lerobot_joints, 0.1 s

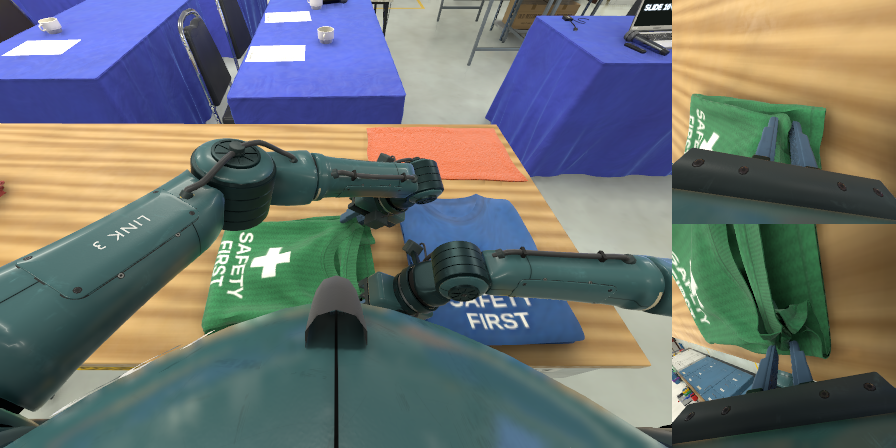R joints 52 50 -89 132 59 -51 81, 270 -38 833, -1 58 -82, 0 -82 -58, 18. L joints 77 -18 -109 51 65 -98 68, 494 -31 831, 25 54 -80, -1 -83 -56, 18. Torso joints 393. Base. Head 0 52. Camera 104 0 1314, 62 0 -79, 0 -100 0
{"right_j1.pos": 52.2, "right_j2.pos": 49.6, "right_j3.pos": -88.8, "right_j4.pos": 131.9, "right_j5.pos": 58.7, "right_j6.pos": -51.0, "right_j7.pos": 81.0, "right_grip.pos": 16, "left_j1.pos": 77.1, "left_j2.pos": -17.6, "left_j3.pos": -108.8, "left_j4.pos": 51.2, "left_j5.pos": 64.9, "left_j6.pos": -98.3, "left_j7.pos": 68.5, "left_grip.pos": 16, "t1.pos": 393.0, "forward.pos": 0.0, "left.pos": 0.0, "turn_left.pos": 0.0, "pan.pos": 0.0, "tilt.pos": 52.0}

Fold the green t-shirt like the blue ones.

{"right_j1.pos": 52.3, "right_j2.pos": 49.8, "right_j3.pos": -88.7, "right_j4.pos": 132.0, "right_j5.pos": 58.8, "right_j6.pos": -51.1, "right_j7.pos": 81.0, "right_grip.pos": 16, "left_j1.pos": 77.1, "left_j2.pos": -17.7, "left_j3.pos": -108.8, "left_j4.pos": 51.2, "left_j5.pos": 64.9, "left_j6.pos": -98.3, "left_j7.pos": 68.5, "left_grip.pos": 16, "t1.pos": 393.0, "forward.pos": 0.0, "left.pos": 0.1, "turn_left.pos": 0.0, "pan.pos": 0.1, "tilt.pos": 52.0}
